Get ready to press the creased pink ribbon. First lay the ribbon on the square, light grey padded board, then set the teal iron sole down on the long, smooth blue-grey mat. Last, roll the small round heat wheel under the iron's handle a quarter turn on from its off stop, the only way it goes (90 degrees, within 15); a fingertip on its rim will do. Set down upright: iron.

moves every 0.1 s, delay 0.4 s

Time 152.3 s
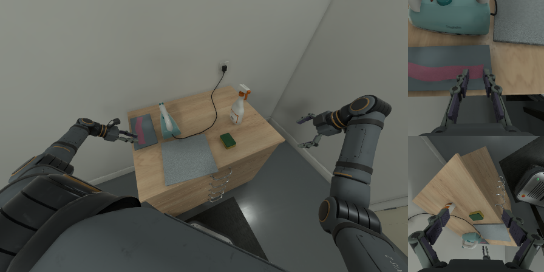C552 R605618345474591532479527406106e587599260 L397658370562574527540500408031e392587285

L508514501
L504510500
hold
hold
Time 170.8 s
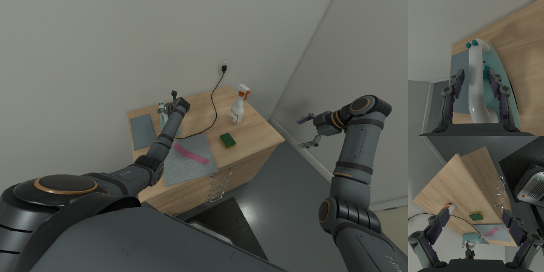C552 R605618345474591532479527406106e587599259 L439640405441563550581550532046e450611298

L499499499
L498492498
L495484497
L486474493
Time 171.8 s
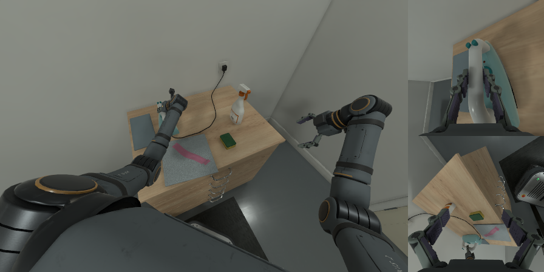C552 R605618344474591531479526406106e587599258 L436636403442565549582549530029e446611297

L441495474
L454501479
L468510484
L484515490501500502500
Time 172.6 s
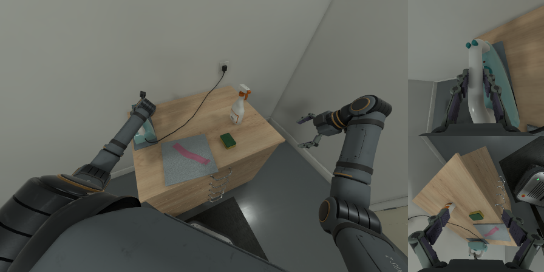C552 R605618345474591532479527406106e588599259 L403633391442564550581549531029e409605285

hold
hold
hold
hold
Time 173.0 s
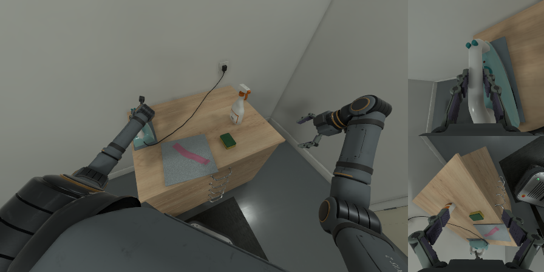C552 R605618345474591532479527406106e587599259 L401638389441564550581550532029e408606283

hold
L501497498
hold
hold
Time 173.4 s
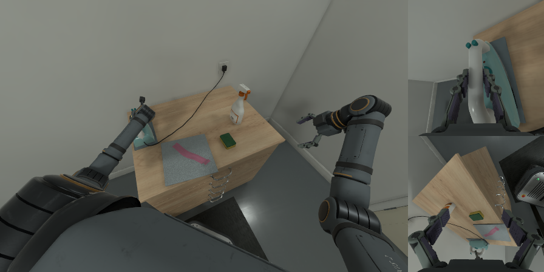C552 R605618345474591532479527406106e587599259 L401638390441563551581550531029e409606283

hold
hold
L501497497
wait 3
L501499498500500500531
hold
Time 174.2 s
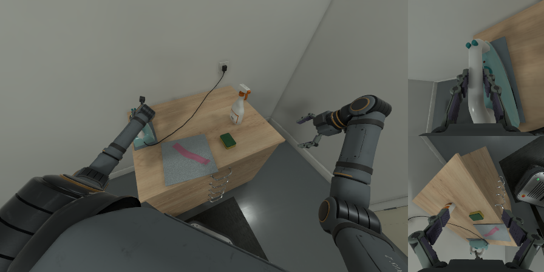C552 R605618345474591532479527406106e587599259 L401638390441563550581550531029e409606283

hold
hold
hold
hold
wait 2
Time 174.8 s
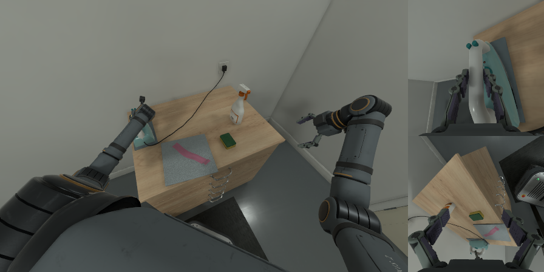C552 R605618345474591532479527406106e587599259 L401638390441563550581550532037e409606284

L502499498
L506493498
L513486499501499500500
L521477501502495499500
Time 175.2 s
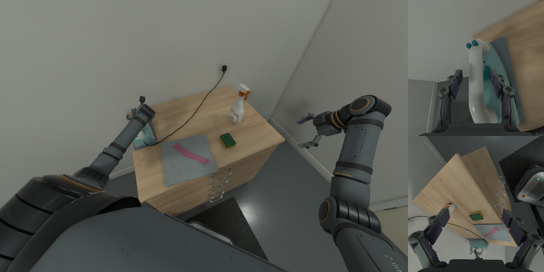C552 R605618345474591532479527406106e587599259 L401638390441564550581550531060e409606284

L526474503504489497500
L525481506508481495500
L521492507511473493500
L517502507514469493500
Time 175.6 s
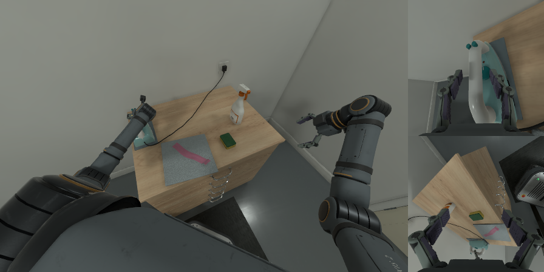C552 R605618345474591532479527406106e587599259 L404636390441563550581550532060e409606284

L515505507516467494500
L515507507517467496500
L515507507518467498500
L514508506519467499500
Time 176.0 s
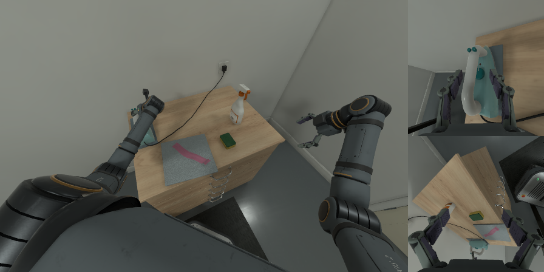C552 R605618345474591532479527406106e587599259 L410630392435563543575542551060e420610290

L513510505519467499500
L510513503519468498500
L507515501518470498500
L504514499515474498500
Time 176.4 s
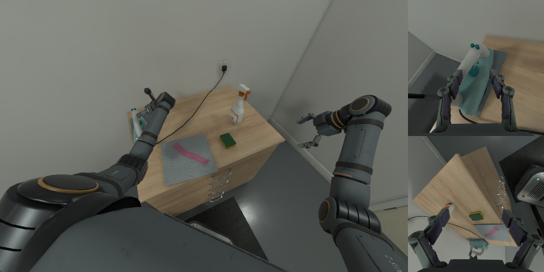C552 R605618345474591532479527406106e587599259 L415632395426560529553527581060e436610298

L501511498512480498500
hold
L500504498
hold
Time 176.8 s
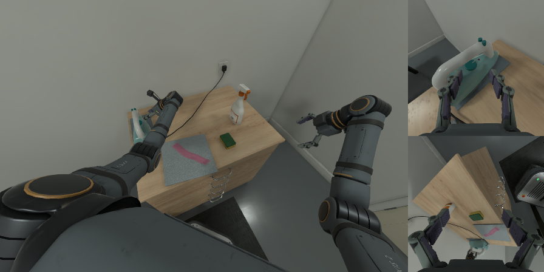C552 R605618345474591532479527406106e587599259 L418636396419557513522508597060e447604307

hold
L500500499500500500500
hold
hold
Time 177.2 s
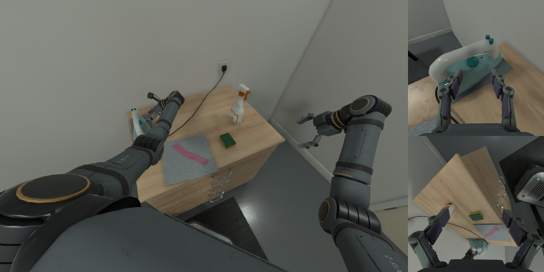C552 R605618345474591532479527406106e587599259 L418638396419558507508500600060e450599311

hold
hold
L499500498
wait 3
L494504499500500500460
L488508500500500500460
L481513501500501500460
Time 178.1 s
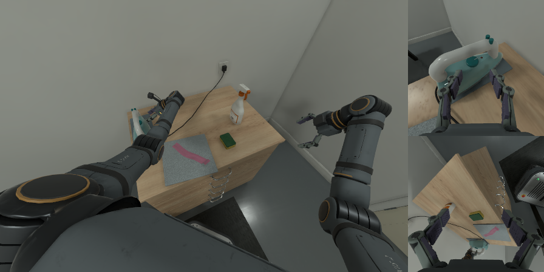C552 R605618345474591532479527406106e587599259 L418639396419558507508500600060e451599312

L477515503500501500460
L477516502500501500460
L479514502501501500466
L482512501
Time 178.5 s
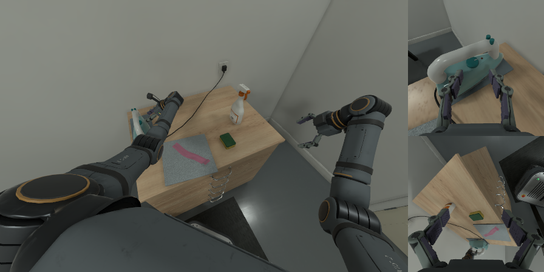C552 R605618345473591532479527406106e587599259 L416640396418557506508500600053e450599312

L486510500
L490507499
hold
hold
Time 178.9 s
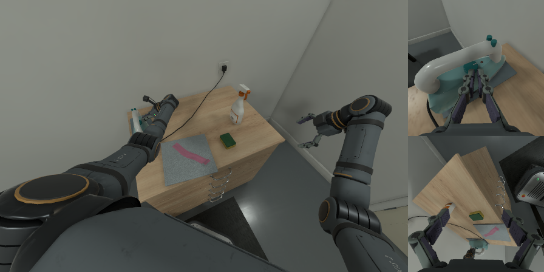C552 R605618345474591532479527406106e587599259 L410644397418557507509501600006e448597313

hold
hold
hold
L499501499
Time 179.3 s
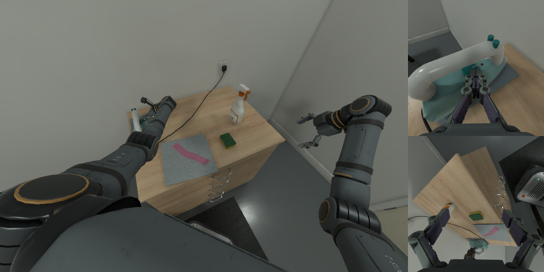C552 R605618345474591532479527406106e587599259 L406647398419557508510500600000e446596313

L498501499
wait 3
L498501498
hold
hold
L498502496
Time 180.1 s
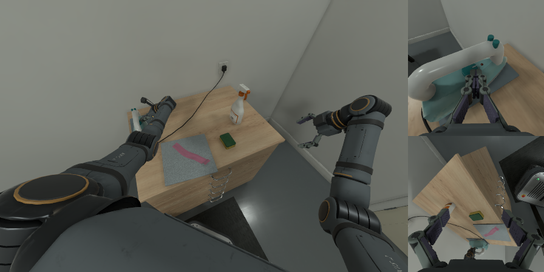C552 R605618345473591532479527406106e587599259 L406647398419557508509500600000e446596314

L498501494
L497502492
L497502489
L496501488
L496501486
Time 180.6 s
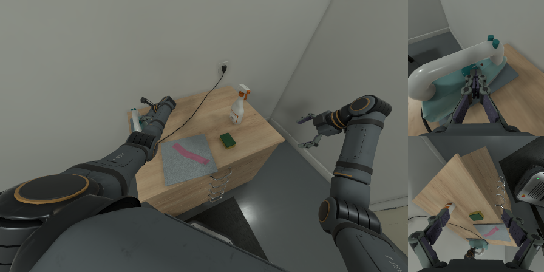C552 R605618345473591532479527406106e587599259 L406647397419558508510500600000e446596313

L496501486
L495502487
L496502487
L496502489
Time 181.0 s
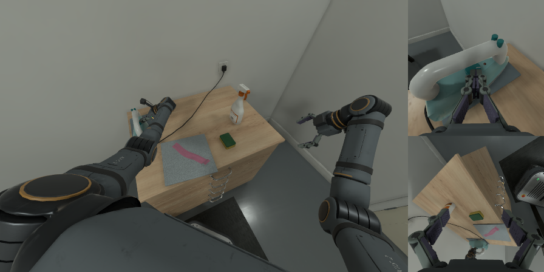C552 R605618345473591532479527406106e586599259 L406647395419558508510500600000e444600311

L496502490
L496502492
hold
hold
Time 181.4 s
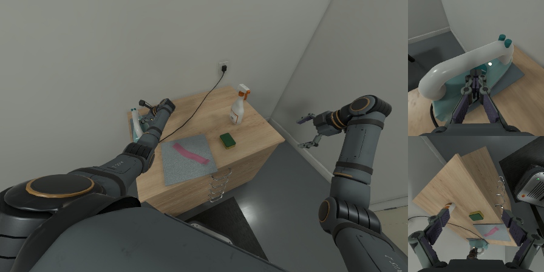C552 R605618345473591532479527406106e587599259 L405646392419558508510499599000e442604307

hold
hold
L505497498
L512492498
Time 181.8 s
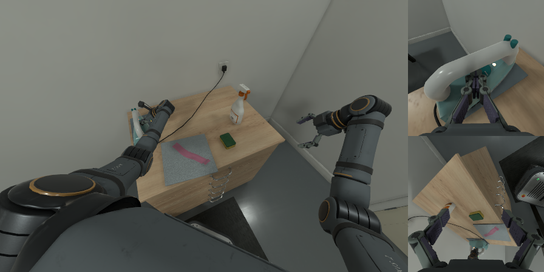C552 R605618345473591532479527406106e587599259 L405647390419558508510500600000e440606305

L521486497
L527481496
L528481496
L524484496
L515490497
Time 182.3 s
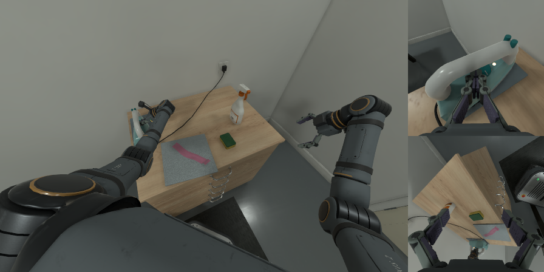C552 R605618345474591532479527406106e587599259 L406646389419558508510500600000e441606304

L507495498
hold
hold
hold
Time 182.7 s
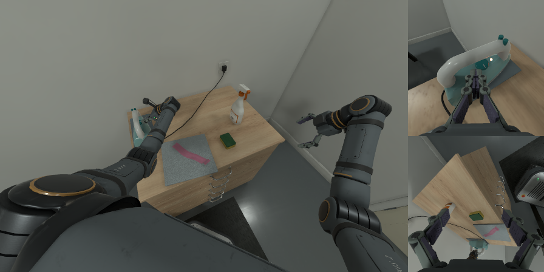C552 R605618345474591532479527406106e587599259 L413641389419558508510500600000e444607304

L505495498500500500540
L510489498500500500540
L518480497500500500540
L524474496500500500540
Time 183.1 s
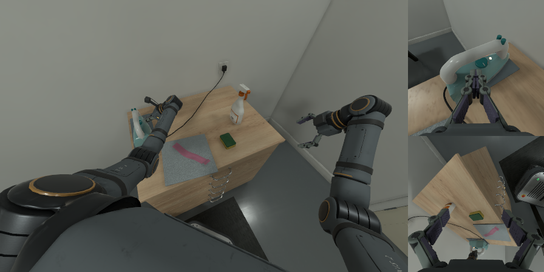C552 R605618345474591532479527406106e587599259 L416639388419557508510500600000e446607304

L528470496500500500540
L528469496500499500540
L524473497500499500540
L518480497500499500540
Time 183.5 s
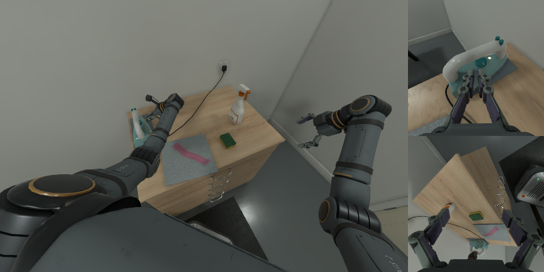C552 R605618345474591532479527406106e587599259 L419635388419558508510500600014e447607304

L511488498500500500528
hold
hold
hold
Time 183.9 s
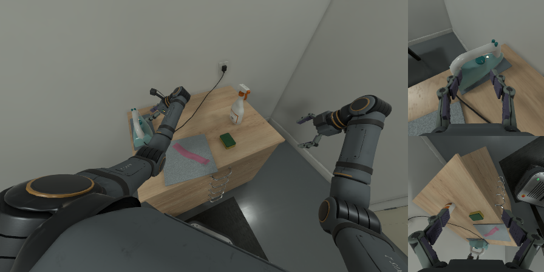C552 R605618345473591532479527406106e587599259 L427626387419558508509500600069e451606305

hold
hold
hold
hold
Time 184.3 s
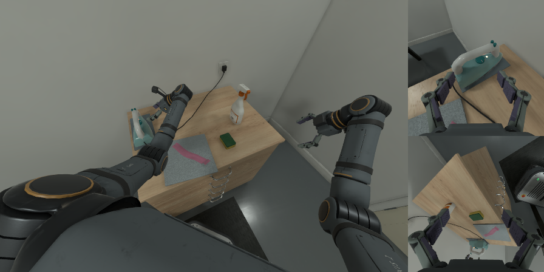C552 R605618345473591532479527406106e587599259 L430624387419558508509500600090e453606305

hold
hold
hold
hold
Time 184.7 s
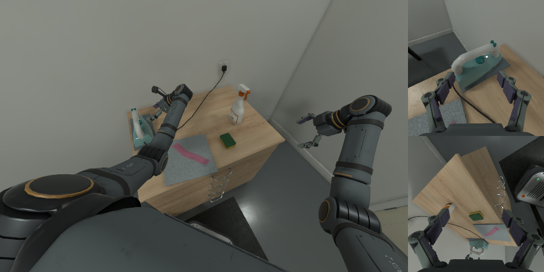C552 R605618345473591532479527406106e587599259 L430624387419558508509500600090e453606305

hold
hold
hold
hold
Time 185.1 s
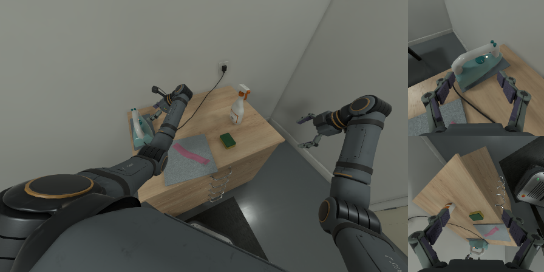C552 R605618345473591532479527406106e587599259 L430624387419558508509500600090e454606305

done
